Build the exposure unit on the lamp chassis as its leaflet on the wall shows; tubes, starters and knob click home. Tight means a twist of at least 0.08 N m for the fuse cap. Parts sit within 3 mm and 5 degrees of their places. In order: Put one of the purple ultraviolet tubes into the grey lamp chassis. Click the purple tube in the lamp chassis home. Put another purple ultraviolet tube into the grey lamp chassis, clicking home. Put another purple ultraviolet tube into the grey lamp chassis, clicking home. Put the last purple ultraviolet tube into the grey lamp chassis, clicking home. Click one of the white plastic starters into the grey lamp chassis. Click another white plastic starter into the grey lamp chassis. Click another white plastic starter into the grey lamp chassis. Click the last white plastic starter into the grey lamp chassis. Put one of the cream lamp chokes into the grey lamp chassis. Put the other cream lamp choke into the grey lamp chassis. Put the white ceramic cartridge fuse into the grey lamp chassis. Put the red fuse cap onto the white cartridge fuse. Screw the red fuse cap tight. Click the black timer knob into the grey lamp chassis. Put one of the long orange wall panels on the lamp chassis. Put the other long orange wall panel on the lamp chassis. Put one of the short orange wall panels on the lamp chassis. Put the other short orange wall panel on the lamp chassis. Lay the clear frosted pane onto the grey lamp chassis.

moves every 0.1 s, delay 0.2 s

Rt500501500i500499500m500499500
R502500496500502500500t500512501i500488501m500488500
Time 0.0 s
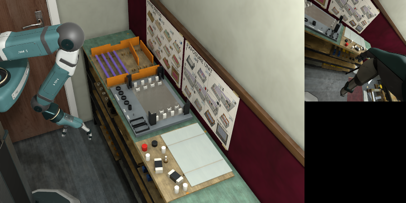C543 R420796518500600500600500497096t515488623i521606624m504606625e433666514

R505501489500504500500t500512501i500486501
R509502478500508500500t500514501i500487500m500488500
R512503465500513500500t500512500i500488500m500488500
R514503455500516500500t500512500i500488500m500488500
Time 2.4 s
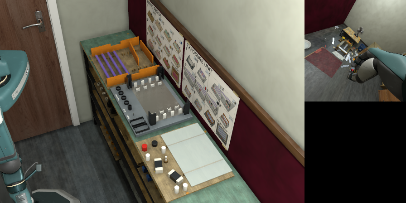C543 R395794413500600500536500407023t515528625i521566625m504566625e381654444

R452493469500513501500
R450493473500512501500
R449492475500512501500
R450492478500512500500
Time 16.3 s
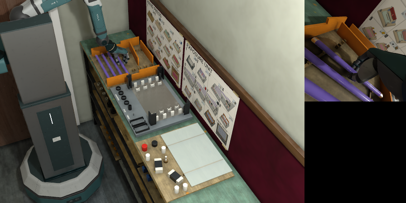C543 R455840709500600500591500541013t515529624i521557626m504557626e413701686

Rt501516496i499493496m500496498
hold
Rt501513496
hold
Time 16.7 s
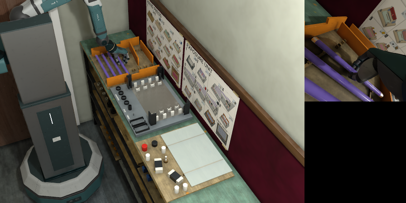C543 R455840709500600500591500541011t515531624i521556625m504557625e413701686

hold
R501494501
R504487502
R510479505
R517473508500500500500
R526470512
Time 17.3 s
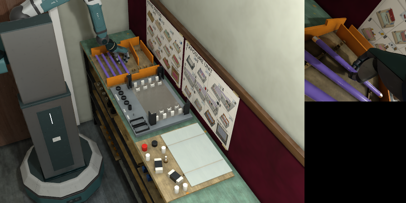C543 R456837710500600500591500541011t515531624i521557625m504557625e413699686

R533470515
R537470517
R537471518
R536472517
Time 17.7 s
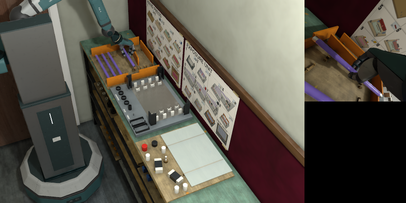C543 R466825714500600500591500541011t515531624i521557625m504557625e410692685

R532475515
R524481511
R515488507
R508494504
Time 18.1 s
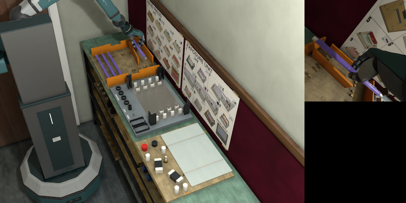C543 R481814721499600500591501541011t515531624i521557625m504557625e409690685

hold
hold
hold
hold
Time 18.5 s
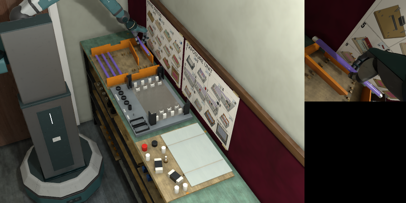C543 R485811724500600500591500541011t515531624i521557625m504557625e409690685

B498500500
B490500500
B480500500
B469500499
B459500498
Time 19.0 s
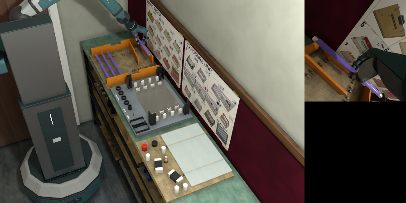C543 R486811722500600500591500541011t515531624i521557625m504557625e410690684

B450500498
B443500499
B437500499
B434500499
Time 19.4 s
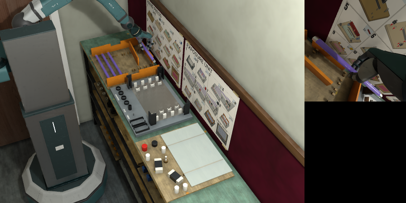C543 R494811705500600500591500541011t515531624i521557625m504557625e417690669

B431500499
B431500500
B432500500
B435500500
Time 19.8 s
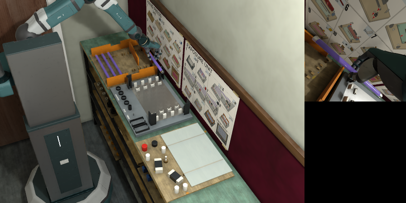C543 R506811679500600500591500541011t515531624i521557625m504557625e428690643

B440500499
B447500499
B455500500
R499500501 B464500500
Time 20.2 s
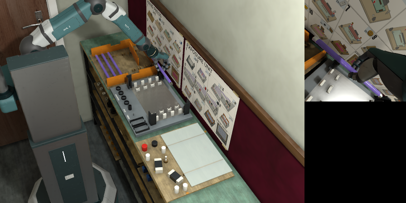C543 R517811654500600500591500541011t515531624i521557625m504557625e439690618

B474500500
B485500500
hold
hold
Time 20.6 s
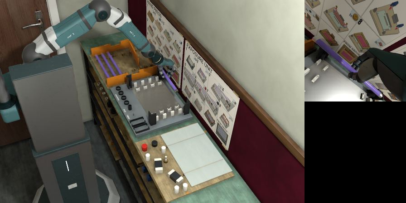C543 R523811641500600500591500541011t515531624i521557625m504557625e446690604

hold
hold
hold
R501506496 B500500500
